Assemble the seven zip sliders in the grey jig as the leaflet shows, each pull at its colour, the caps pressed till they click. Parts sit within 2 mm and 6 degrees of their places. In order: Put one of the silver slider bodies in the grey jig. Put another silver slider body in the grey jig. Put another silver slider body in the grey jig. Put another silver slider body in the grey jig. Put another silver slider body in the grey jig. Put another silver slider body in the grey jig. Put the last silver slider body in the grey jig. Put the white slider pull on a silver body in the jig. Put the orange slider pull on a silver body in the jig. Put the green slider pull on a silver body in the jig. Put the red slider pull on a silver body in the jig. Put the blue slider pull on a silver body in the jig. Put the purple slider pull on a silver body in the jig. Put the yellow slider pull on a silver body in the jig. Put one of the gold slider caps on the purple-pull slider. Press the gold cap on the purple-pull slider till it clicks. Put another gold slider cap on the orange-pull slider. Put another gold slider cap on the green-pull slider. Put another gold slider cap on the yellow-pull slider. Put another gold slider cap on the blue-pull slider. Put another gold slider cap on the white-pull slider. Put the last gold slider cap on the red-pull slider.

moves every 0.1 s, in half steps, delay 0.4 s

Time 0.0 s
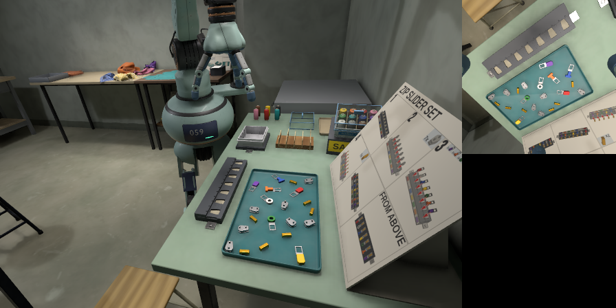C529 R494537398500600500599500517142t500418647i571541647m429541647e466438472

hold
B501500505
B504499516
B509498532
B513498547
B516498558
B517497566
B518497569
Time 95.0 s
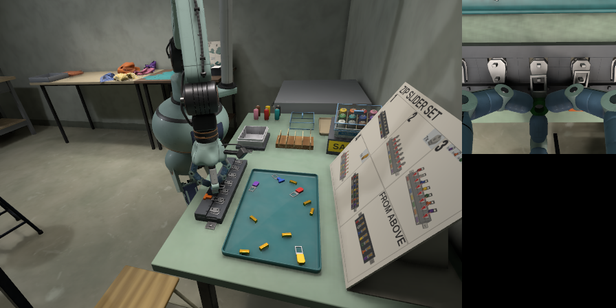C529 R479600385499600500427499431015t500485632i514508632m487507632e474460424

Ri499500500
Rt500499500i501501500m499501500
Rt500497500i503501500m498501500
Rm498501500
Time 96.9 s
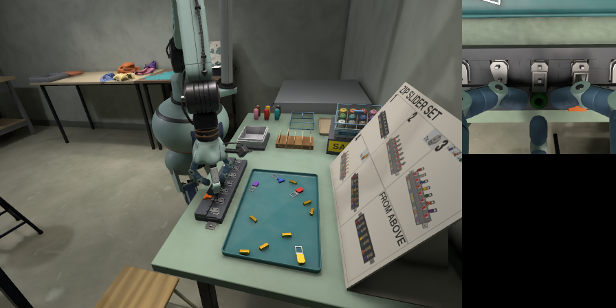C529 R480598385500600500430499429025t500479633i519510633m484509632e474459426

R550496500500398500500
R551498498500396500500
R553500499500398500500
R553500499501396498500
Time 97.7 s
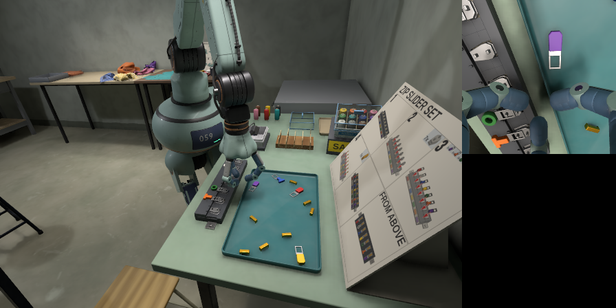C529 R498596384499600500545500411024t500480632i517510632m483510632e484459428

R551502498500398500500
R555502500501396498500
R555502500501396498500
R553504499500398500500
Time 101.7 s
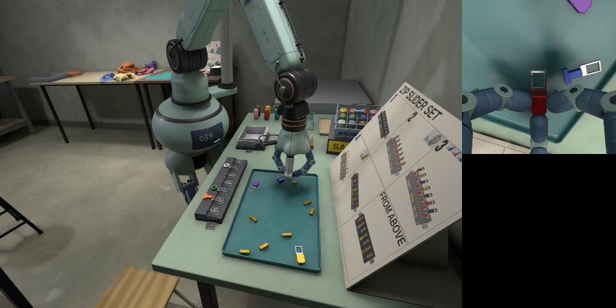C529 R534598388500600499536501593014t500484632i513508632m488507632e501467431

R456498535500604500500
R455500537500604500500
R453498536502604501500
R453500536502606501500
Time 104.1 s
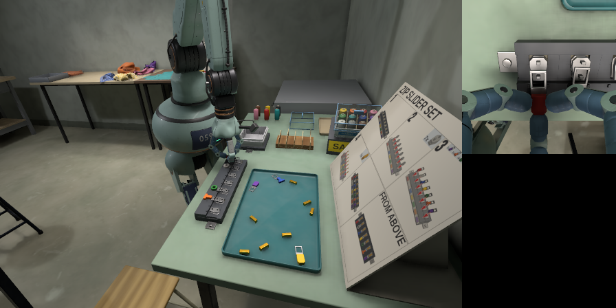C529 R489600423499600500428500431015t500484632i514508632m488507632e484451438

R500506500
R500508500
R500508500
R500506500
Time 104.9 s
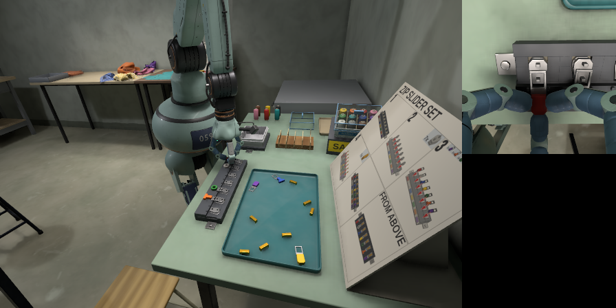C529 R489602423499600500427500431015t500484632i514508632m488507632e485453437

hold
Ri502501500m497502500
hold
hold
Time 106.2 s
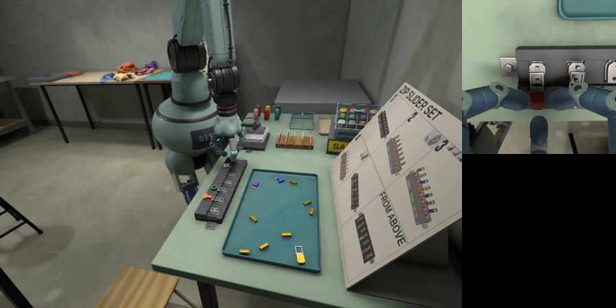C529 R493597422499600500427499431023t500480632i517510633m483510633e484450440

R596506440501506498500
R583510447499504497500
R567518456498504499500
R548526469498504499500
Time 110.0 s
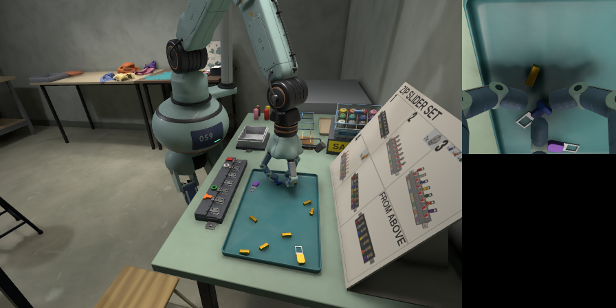C529 R529603393499600500429499429025t500480632i517510633m481511634e501468430

R496498500502394501500
R496500500502390501500
R496500500503390499500
R496502500501394498500
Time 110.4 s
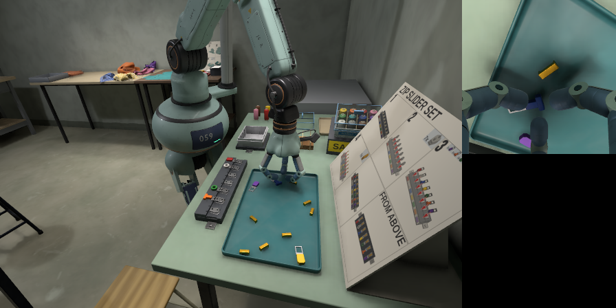C529 R528601393499600500477500403025t500480632i517510633m482510633e500466431

R495502502500400500500
R495502502502408501500
R497502501502420501500
R497504501500432500500
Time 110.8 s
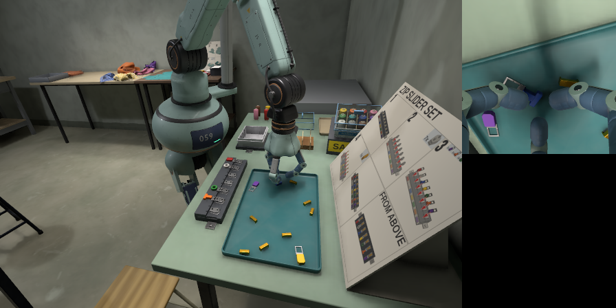C529 R528601393499600500548501412025t500480632i517510633m482510633e500466431

R497506501500446500500
R497508501502460501500
R500510500500474500500
R500506500500486500500
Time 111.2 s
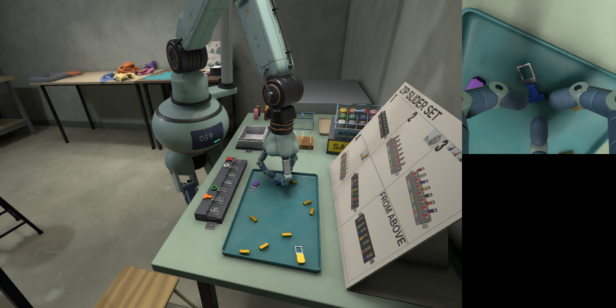C529 R527602393499600500595501469025t500480632i517510633m482510633e499466431

hold
hold
R498508499500502500500
R496516498
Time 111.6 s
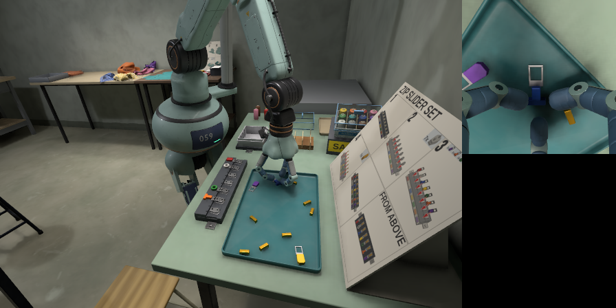C529 R526604393499600500600501495025t500480632i517510633m482510633e500467430

R497518501
R497514501t500505500i495498500m505497500
R500510500
Ri495498500
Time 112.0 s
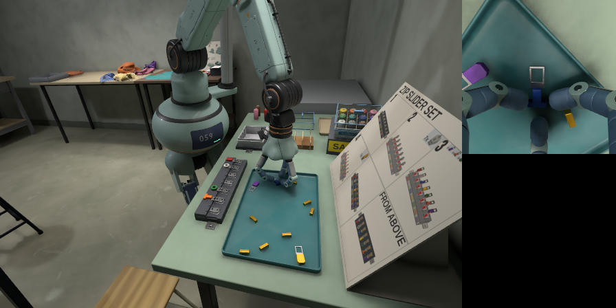C529 R526605393499600500600501496025t500480632i517510633m482510633e500467430

R500504500t500504500i496498500m504498500
Rt500504500i496498500m504498500
Ri496498500
Rt500499500i499499500m501499500
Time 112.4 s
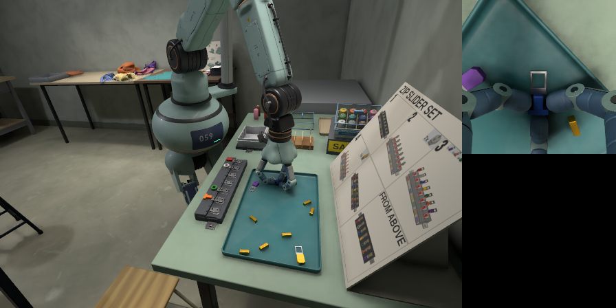C529 R526607393499600500600501495016t500484632i513508632m486508632e501469429

R499502502t500501498i497498497m503498497
R499500502500502500500
R500492500i497499498m503498498
R497480501500504500500
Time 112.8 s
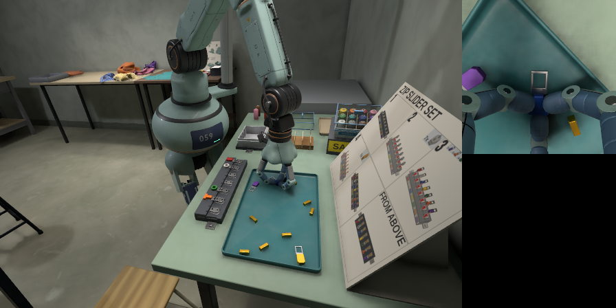C529 R526607393499600500600501495011t500487633i511507633m488507633e501469429

R489466503500518500500
R478458507500534500500
R466460509500554500500
R453466511500570500500
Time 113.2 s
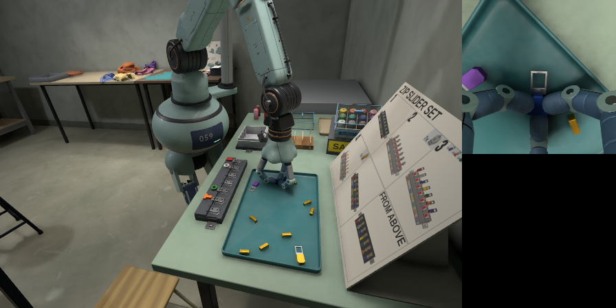C529 R525606393499600500600501494011t500486632i511506632m488506632e500469429

R445478514500584500500
R439488517500596500500
R434494517499602502500
R435496515499600502500
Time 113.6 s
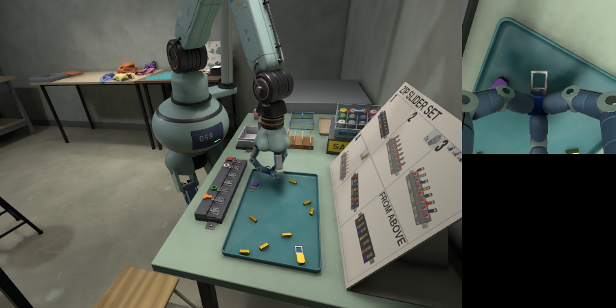C529 R521599395499600500595501470011t500486632i511506632m488506632e496462433

R437500516500600500500
R439502517500600500500
R442502515499594502500
R447502515499588502500
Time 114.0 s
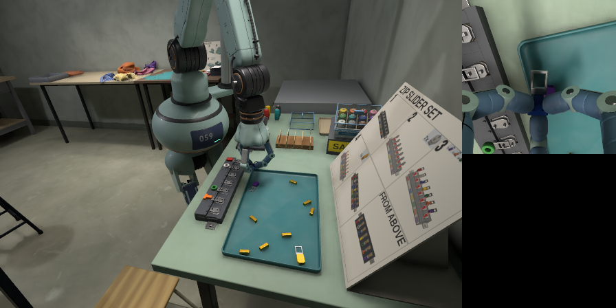C529 R506595398499600500545500411011t500486632i511506632m488506632e489456435

R454504514499576502500
R460506511499564502500
R468510510500554500500
R474512506500542500500
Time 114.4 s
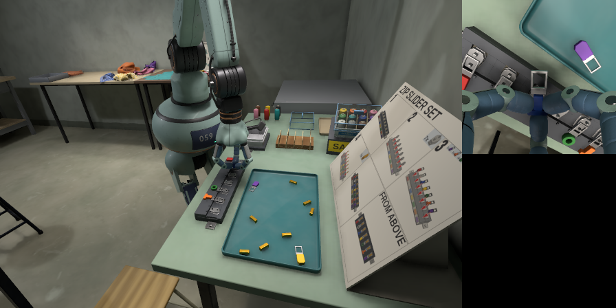C529 R493595402499600500474500403011t500486632i511506632m488506632e482453435

R485516503501524503500
R495518502499508502500
R500512500500502500500
hold
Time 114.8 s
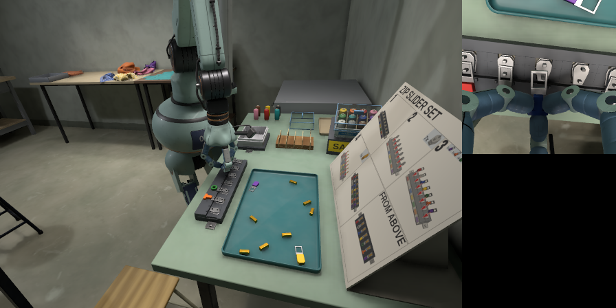C529 R485597404499600500433499426011t500486632i511506632m488506632e478452434

R499500502500500500500
hold
R500500500
R500502496500494500500
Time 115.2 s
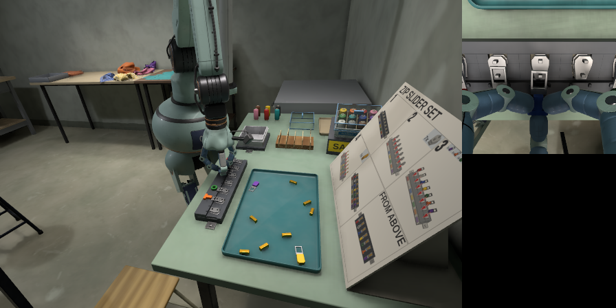C529 R484600405499600500428499431011t500486632i511506632m488506632e478454432

R500504496500490500500
R499508497
R500510500
hold
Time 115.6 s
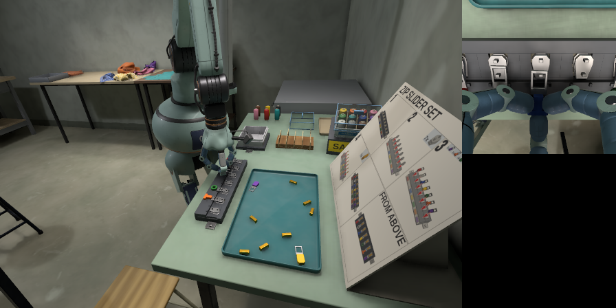C529 R483600405499600500428499430011t500486632i511506632m488506632e478454432

R500502500t500501500i498499499m502499499
R500502500i499500500m501500500
Rt500499500i501501500m499501500
Rt500497500i503502500m497502500
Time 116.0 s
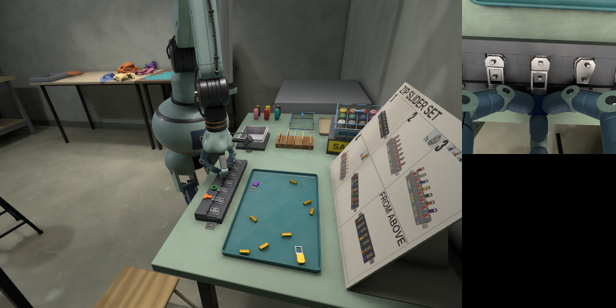C529 R483601404499600500431499428011t500486632i511506632m488506632e479456430

Rt500496500i504502500m496502500
hold
Ri503502500
Rt500499500
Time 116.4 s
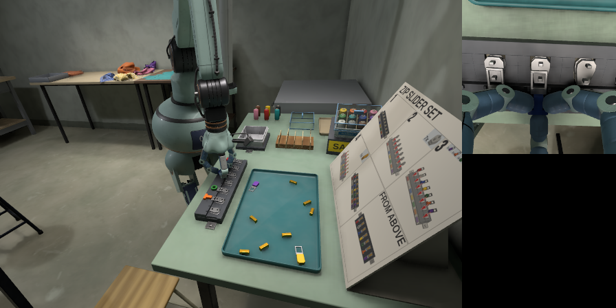C529 R483602404499600500431499428012t500486632i511507632m488507632e479456430

hold
hold
hold
R500490500t500499500i501501500m499501500
R503478499500502500500
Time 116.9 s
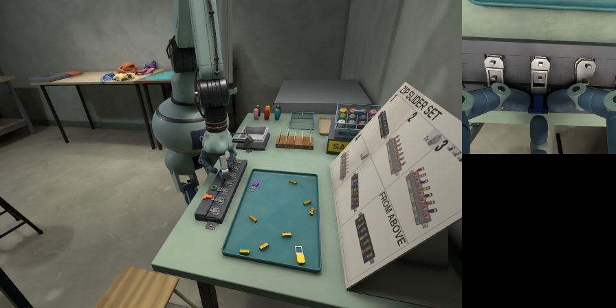C529 R483602404499600500431499428021t500481632i516509632m484509632e479456430

R514474491500516500500
R526476485500534500500
R543482475500554500500
R555492468500568500500
R561498462498576499500
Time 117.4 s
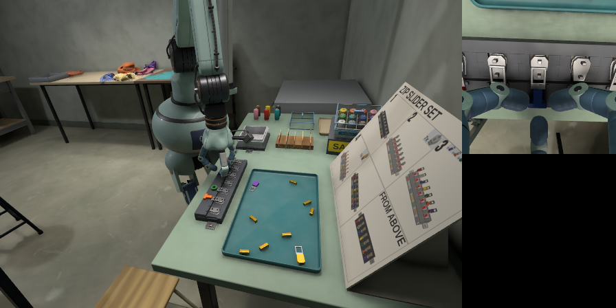C529 R484599404499600500431499428022t500481632i516510632m484510632e478454432

R563500463498580499500
R558504468498574499500
R550510470498566499500
R540520476500554500500
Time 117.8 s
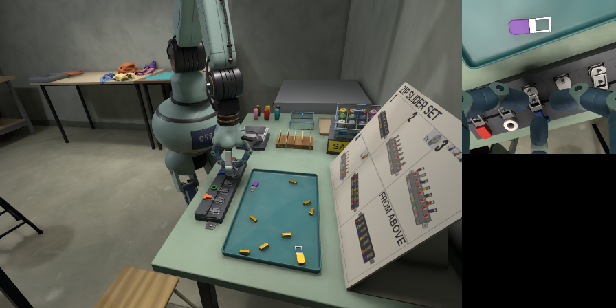C529 R494596398499600500406499465023t500481632i517510632m483510632e481454433

R532526483500542500500
R520526488498526499500
R510524494498514499500
R504514497
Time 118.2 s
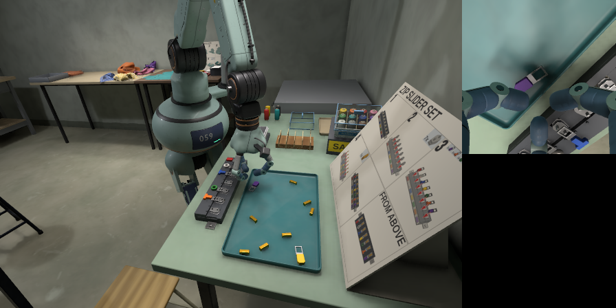C529 R506597391499600500402499518023t500481632i517510632m483510632e487458431

hold
hold
hold
R500506500
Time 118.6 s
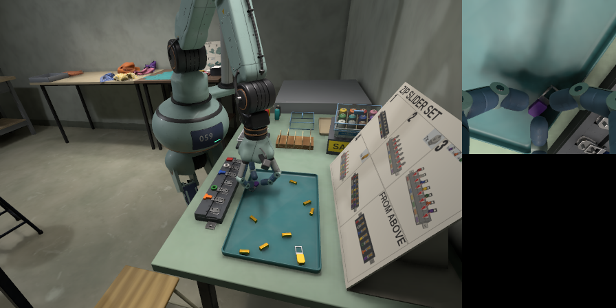C529 R509603389499600500406499534023t500481632i517510632m483510632e491464427

R500512500
R500514500
R500510500
R500506500
hold
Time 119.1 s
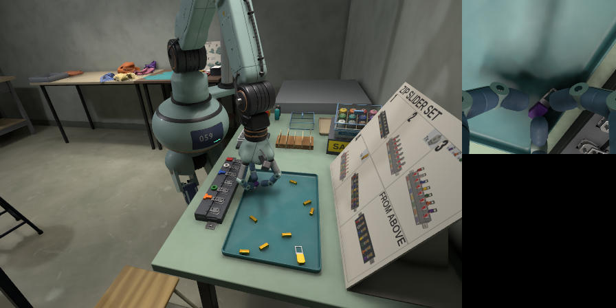C529 R510604389499600500406499534023t500481632i517510632m483510632e491464427

hold
R500502500
R503502499
R506502497m499500501
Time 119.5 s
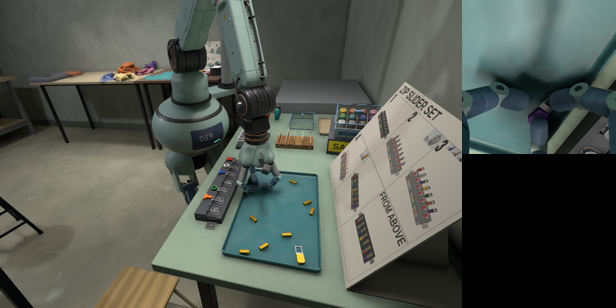C529 R510605389499600500406499534023t500481632i517510632m483510632e492466426

R511502492
R517500489
R522500484m498500501
R524502485
R522502484m498501501
R518502487
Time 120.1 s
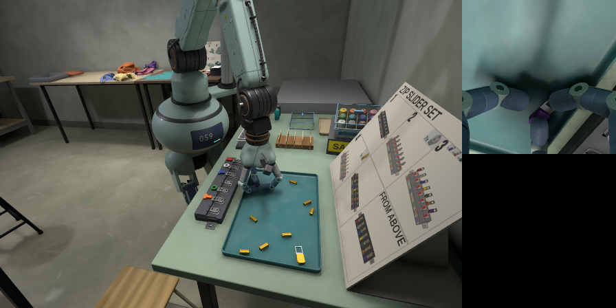C529 R511606388499600500406499534023t500480632i517510632m484510632e492467426

R516502488
R508500493
R503496499500502500500m499500502
R501488503500506500500
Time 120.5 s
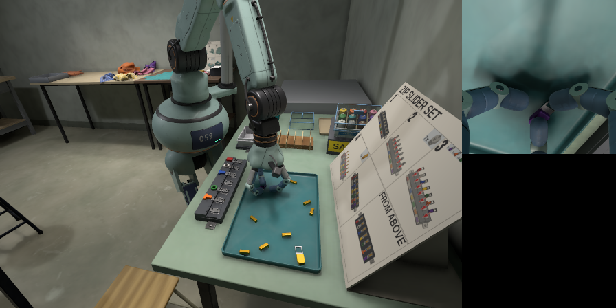C529 R516606385499600500406499534024t500480632i517510632m483510632e494469425

R500484504498512499500m501499500
R499486511498530499500
R499494515500548500500
R500498518500552500500
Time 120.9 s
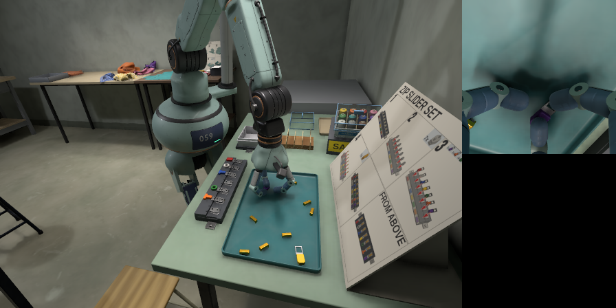C529 R517605383499600500406499535024t500480632i517510632m482511633e495469425

R500500518500550500500
R500504513500538500500
R500508509500524500500
R500506504500512500500
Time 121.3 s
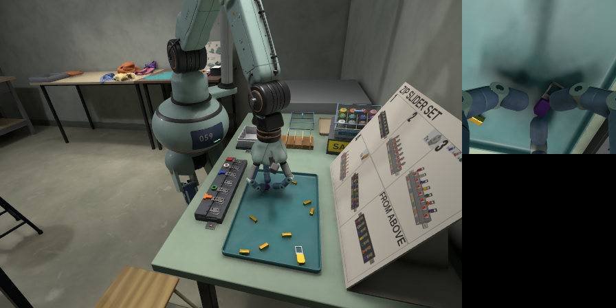C529 R517603385499600499413500550024t500480632i517510632m482510633e494467427

R499502502
hold
hold
R500496500500490500500
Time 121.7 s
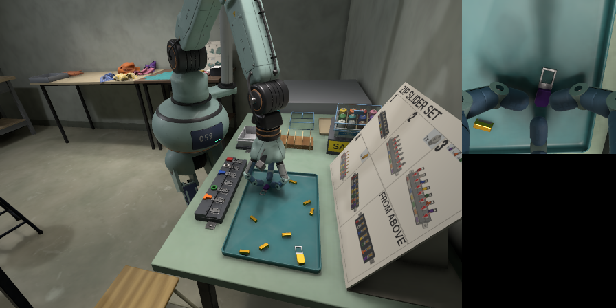C529 R517603388499600499435500576024t500480632i517510632m482510633e495466428

R500492500500478500500
R500492500500464500500
R499494502502452501500
R499496502502436501500
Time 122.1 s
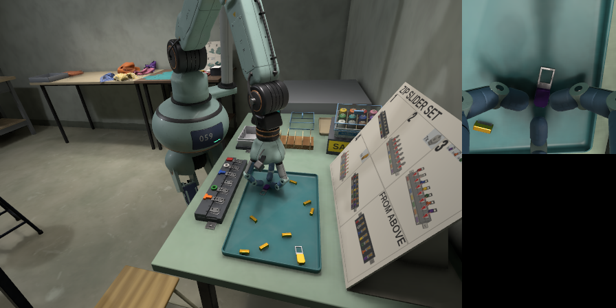C529 R517604389499600500436500577024t500480632i517510632m482510633e495466428

R500498500500420500500
R500498500500408500500
R499498502500400500500
R499500502503400499500
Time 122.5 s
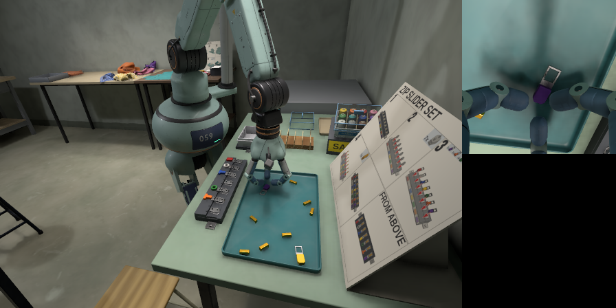C529 R517602389499600500415499553024t500480632i517510632m482510633e494465428

R499500502503402499500
R498502499500414500500
R500502500500426500500
R499504502500438500500
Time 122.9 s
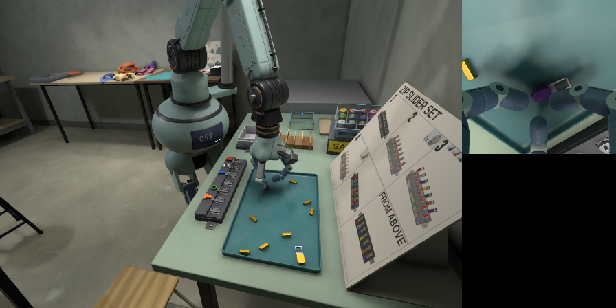C529 R517602389499600499401499485024t500480632i517510632m482510633e494465429

R499504502500450500500
R500508500500464500500
R500508500500476500500
R500506500500488500500
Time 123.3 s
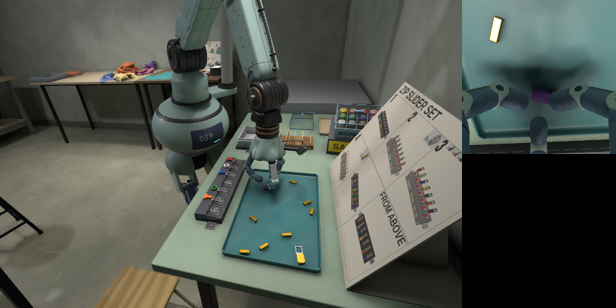C529 R517602389499600500424499435024t500480632i517510632m482510633e494465428

hold
hold
hold
R500508500
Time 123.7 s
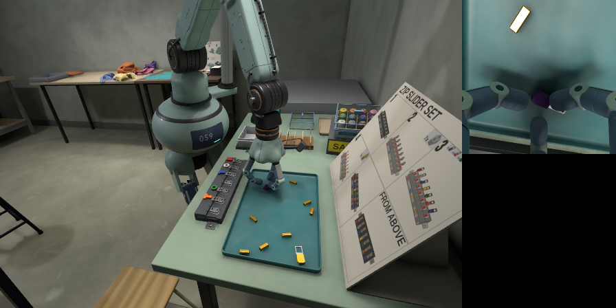C529 R517603389499600499446499416024t500480632i517510632m482510633e495466428

R500516500
R500516500
R498514499t500505500i496497500m505497499
R498510499
R500506500
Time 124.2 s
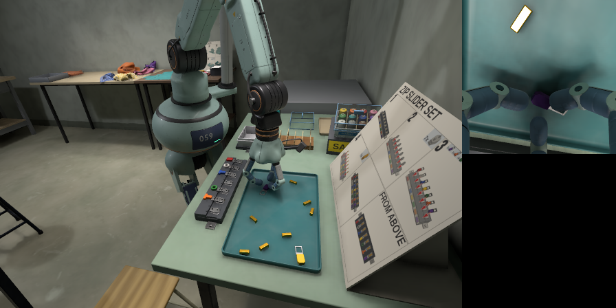C529 R517604389499600499447499415024t500480632i517510632m482510633e495466427

Rt500504500i496498500m504498500
Rt500499500i499499499m502499499
Rt500501499i497498498m504498498
hold
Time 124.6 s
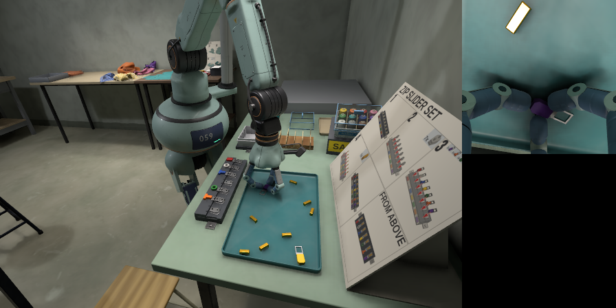C529 R517607389499600499447499415017t500484632i515509632m485508632e496468426

R500502500
R500498500
R500490500
R498480499502498501500
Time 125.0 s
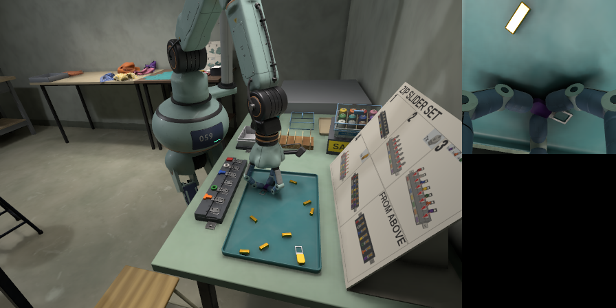C529 R517607389499600499447499415015t500485632i514508632m486507632e496468426

R489468494502486501500m503499498
R477458488500472500500i496499498
R459458478500452500500
R444464470501434498500
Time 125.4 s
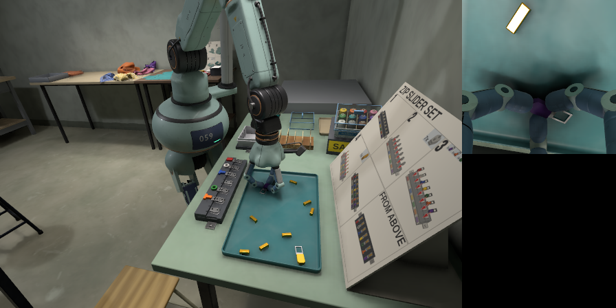C529 R517606389499600499447499415015t500485632i514508632m486507632e495468427

R431478463503418499500
R422488459502406501500m504499498
R419496457499402502500
R419498457500402500500
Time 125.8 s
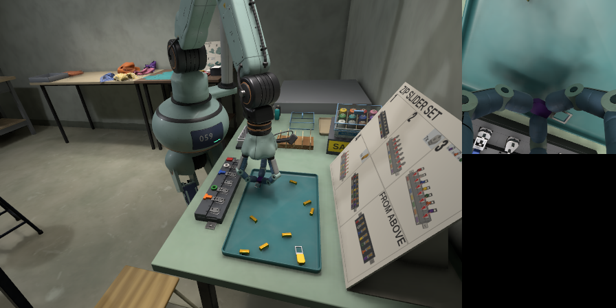C529 R510597386499600499473499404015t500485632i514508632m486507632e491462429

R424502459502408501500
R431502463501416503500
R440504468499426502500
R449506473500438500500
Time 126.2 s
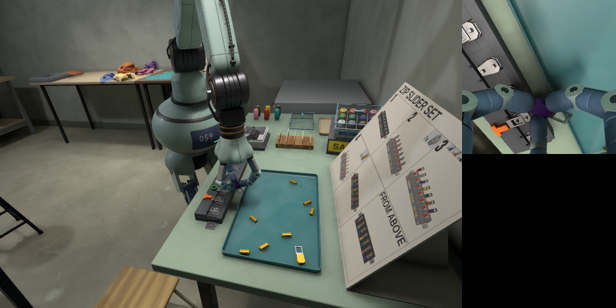C529 R493595377500600500541500409015t500485632i514508632m486507632e481461426

R457512479500448500500
R468514483499458502500
R482516491499476502500
R493518496500490500500
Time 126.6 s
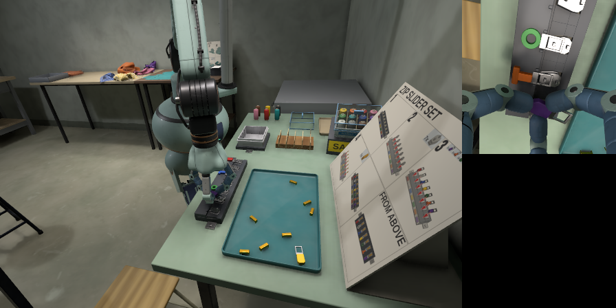C529 R480595370499600500582500443015t500485632i514508632m486507632e473463421

R498510499
hold
hold
R503504499
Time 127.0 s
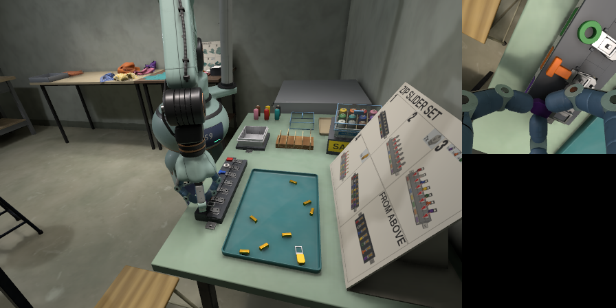C529 R473598366499600500596501471015t500485632i514508632m487507632e470466418

R504506497500498500500
R501508498
R500508500
R500506500
R500504500t500501500i497499499m502499499
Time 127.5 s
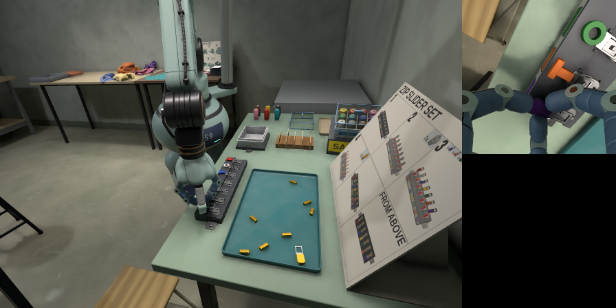C529 R472600366499600500596501472015t500485632i514508632m487507632e470467417

Rt500501500i499500500m501500500
Rt500499500i501501500m499501500
Rt500497500i503501500m498501500
hold
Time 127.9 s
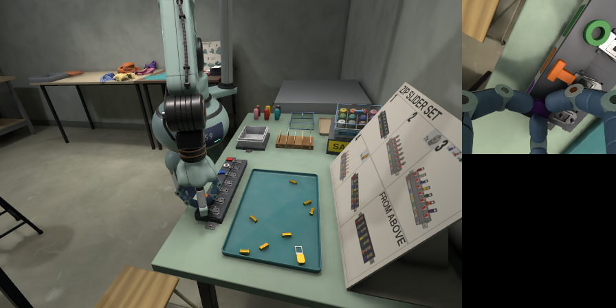C529 R473601366499600500596501473015t500485632i514508632m487507632e470468416

hold
Ri500501500m499501500
Rm499501500
Rt500499500
